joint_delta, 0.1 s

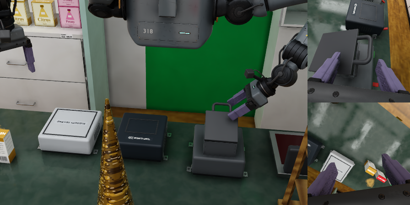R joints 141 -9 130 83 71 49 -18, 535 -379 459, 4 4 -100, 70 -72 0, 94. L joints 1 111 -37 139 -21 26 -137, 258 250 210, 1 -72 -69, -100 -1 0, 75. Torso joints 588. Camera 1388 130 960, -83 -12 -55, -14 99 0

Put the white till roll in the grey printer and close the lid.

L477478484491499477467499
